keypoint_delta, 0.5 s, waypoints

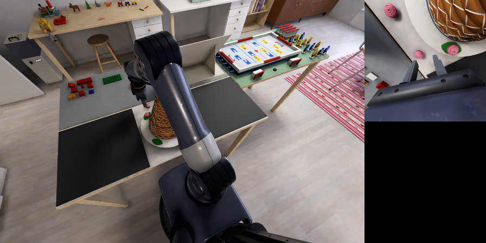R -215 622 537, 1 100 -2, 18 -2 -98, 41. Base. Camera 694, 0 84 54, 100 0 0

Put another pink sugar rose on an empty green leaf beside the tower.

R497529519484500496515500507 B500500500
